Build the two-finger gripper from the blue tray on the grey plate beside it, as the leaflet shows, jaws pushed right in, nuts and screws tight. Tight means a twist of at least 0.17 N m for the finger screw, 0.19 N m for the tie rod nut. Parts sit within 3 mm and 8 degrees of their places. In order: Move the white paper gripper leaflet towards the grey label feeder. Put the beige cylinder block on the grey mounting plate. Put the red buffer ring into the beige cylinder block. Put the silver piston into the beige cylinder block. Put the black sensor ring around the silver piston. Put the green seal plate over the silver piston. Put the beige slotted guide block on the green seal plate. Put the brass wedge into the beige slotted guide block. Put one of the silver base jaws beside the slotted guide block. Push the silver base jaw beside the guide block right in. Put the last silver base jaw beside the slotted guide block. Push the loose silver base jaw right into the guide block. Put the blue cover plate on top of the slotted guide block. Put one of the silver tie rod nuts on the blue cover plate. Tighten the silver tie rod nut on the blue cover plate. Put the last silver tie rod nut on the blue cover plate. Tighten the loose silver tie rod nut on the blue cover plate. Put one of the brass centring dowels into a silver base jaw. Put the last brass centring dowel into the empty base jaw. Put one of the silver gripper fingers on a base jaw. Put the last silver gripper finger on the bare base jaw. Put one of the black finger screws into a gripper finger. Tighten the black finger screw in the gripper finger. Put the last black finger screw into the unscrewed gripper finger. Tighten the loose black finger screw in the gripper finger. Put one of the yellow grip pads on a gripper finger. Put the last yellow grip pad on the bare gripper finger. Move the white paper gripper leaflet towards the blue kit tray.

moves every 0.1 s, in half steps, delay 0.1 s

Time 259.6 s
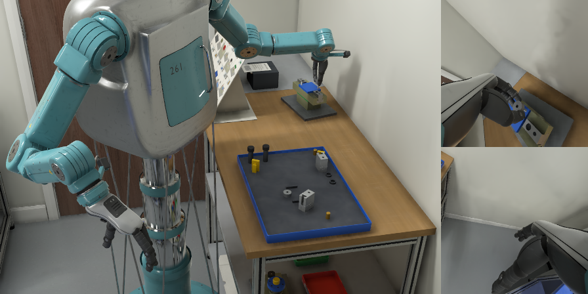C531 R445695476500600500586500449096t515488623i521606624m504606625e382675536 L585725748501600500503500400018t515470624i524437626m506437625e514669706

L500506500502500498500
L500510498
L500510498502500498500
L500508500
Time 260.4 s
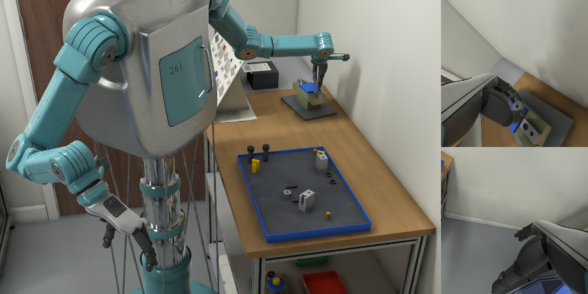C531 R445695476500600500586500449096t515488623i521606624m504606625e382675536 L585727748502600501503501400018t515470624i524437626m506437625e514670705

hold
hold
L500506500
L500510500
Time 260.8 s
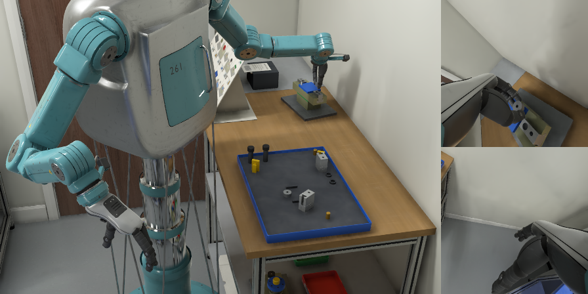C531 R445695476500600500586500449096t515488623i521606624m504606625e382675536 L585728748502600501503501400018t515470624i524437626m506437625e514670705

hold
L500502498
Lt501493498m500503498
Lt501492498
Lt501491498m500504498
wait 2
L502498498498522502500t501486496i499509497m500507498
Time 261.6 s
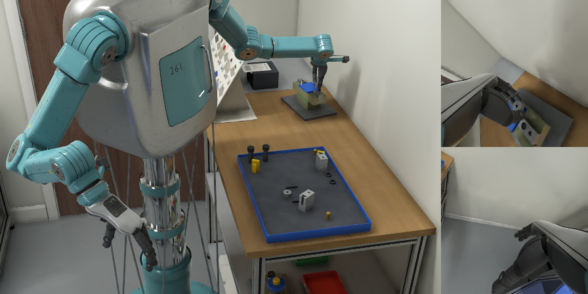C531 R445695476500600500586500449096t515488623i521606624m504606625e382675536 L585729748502600501503501400018t515469624i524437626m506437625e514670705

L502496500497550504500t501485495i499510497m500507497e457498534
L502496500499582504500
L500498500500606502500t501489496i499508497m500506497
L500498500498618500500t501491498i499506498m500505498
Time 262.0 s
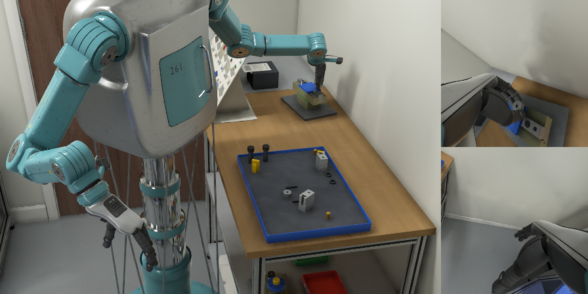C531 R445695476500600500586500449096t515488623i521606624m504606625e382675536 L585729748499600500461500408017t515469624i524437626m506437625e502669714

L500498498498616498500t501488497i498508498m500506498e449440572
L500496498498596498500t502483495i498510497m500509497
L500498498498576500500t503480493i498512496m500510496
L500498500498566500500t502482494i498511496
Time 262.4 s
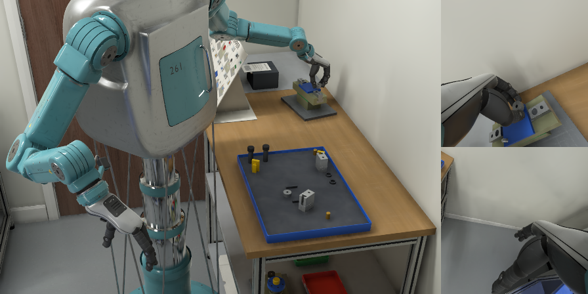C531 R445695476500600500586500449096t515488623i521606624m504606625e382675536 L585729748499600500408499461017t514469624i524437626m506437625e496657726

L500498500500562500500t502484495i498509497m499508497
L500498500500562500500t502485495
L500498500500562500500t502486495m500507497
L502498500498564500500t501486496i499509497m500506497
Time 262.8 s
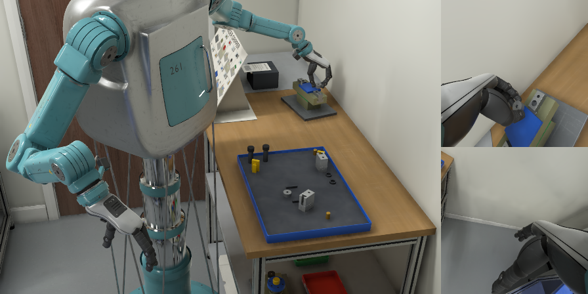C531 R445695476500600500586500449096t515488623i521606624m504606625e382675536 L585729749499600500400499505016t515469624i524437625m506438625e501654726

L502498498498552498500
L500496498500528498500t500484495m500507497
hold
hold
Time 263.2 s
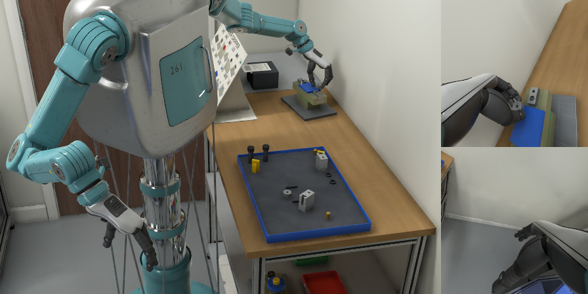C531 R445695476500600500586500449096t515488623i521606624m504606625e382675536 L585729749500600500406500534017t515469624i524438625m506438624e509655723

L500498498500488500500t501486496i498507498m500505498
L500498498500472500500t500495499i499503499m500502499
L500498500502452500500t501500500i500499500m500499500
L498498500500438500500t501501500i500499500m500499500e449496523
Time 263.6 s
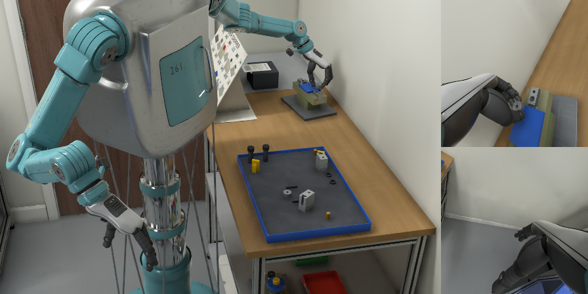C531 R445695476500600500586500449096t515488623i521606624m504606625e382675536 L585729749500600500402500521018t514470624i524438625m507437625e503655726

L498500498500434500500t501502500i500498500m500499500e454512505
L500500498498432500500t501502500i500498500m500498500e465530489
L500500498500428498500t500503500i500497500m500498500
L500500500500426498500m500498499
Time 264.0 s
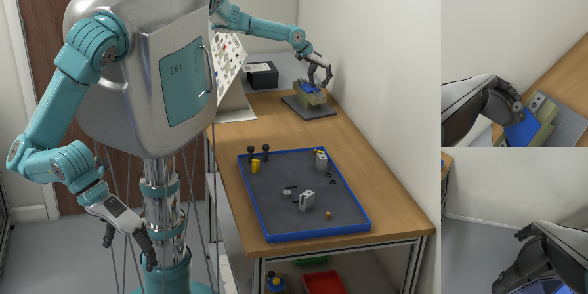C531 R445695476500600500586500449096t515488623i521606624m504606625e382675536 L585729748499600500402499479023t515472624i524435625m507434625e496657726

L502500500500420500500
L502500502500404500500i500499500
L502500500502388500500i500499500m500500501
L500500500502380500500m500500501
